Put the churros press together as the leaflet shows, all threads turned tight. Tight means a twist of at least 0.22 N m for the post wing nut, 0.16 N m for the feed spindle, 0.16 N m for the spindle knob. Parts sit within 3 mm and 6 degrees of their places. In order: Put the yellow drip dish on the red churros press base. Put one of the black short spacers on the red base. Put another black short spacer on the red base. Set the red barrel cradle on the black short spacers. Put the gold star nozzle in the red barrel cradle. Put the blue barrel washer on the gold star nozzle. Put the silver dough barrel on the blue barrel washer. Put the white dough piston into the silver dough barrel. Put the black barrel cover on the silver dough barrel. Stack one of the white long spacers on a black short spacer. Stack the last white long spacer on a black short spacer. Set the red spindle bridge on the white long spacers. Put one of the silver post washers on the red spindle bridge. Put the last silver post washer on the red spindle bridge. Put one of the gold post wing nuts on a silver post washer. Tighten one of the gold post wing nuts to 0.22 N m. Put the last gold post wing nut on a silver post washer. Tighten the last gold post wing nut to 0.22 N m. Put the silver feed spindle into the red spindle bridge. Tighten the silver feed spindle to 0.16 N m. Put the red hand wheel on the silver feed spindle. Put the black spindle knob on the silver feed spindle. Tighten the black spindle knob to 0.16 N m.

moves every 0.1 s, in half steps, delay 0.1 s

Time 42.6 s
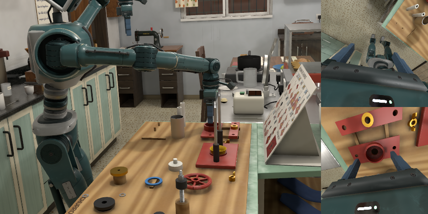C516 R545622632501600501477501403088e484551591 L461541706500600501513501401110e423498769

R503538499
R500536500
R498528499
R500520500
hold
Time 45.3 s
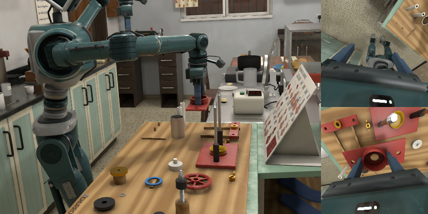C516 R529591596501600500477500403066e467536553 L461541706500600501513501401110e423498769

R463440426e448480450
R471436423e453480459
R488438424e468486475
R526448433e499486502
R562460444e530482531
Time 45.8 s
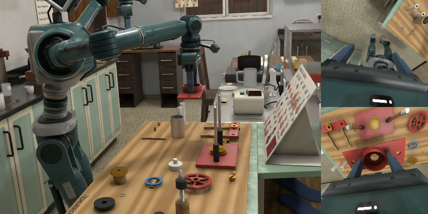C516 R525576576500600501477501403066e458531544 L461541706500600501513501401110e423498769

R584474459
R586488470
R564510480
R533530491498500499500
R512528497
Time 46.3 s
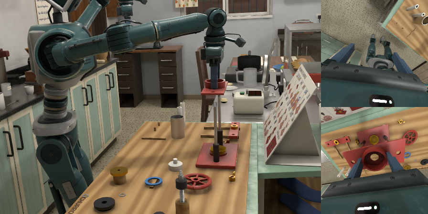C516 R543576569499600500477500403066e469531557 L461541706500600501513501401110e423498769

R504510500
hold
hold
hold
hold
R499506502
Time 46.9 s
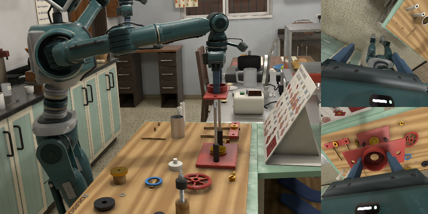C516 R543577569500600500477500403066e470531557 L461541706500600501513501401110e423498769

R499514502
R499516502
R500514500501500498500
hold
hold
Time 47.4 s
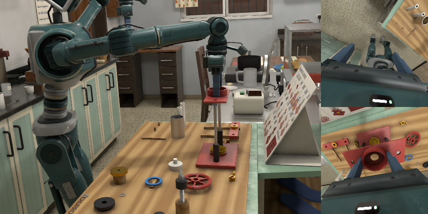C516 R543581569500600500477500403066e469533556 L461541706500600501513501401110e423498769

hold
R500522500
R500546500
R498560499
R500560500
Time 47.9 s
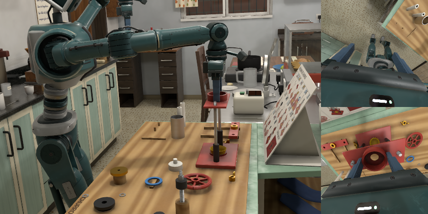C516 R543587569500600500477501403066e469536555 L461541706500600501513501401110e423498769

R500560500
R500560500
R500562500
R500560500
R500556500
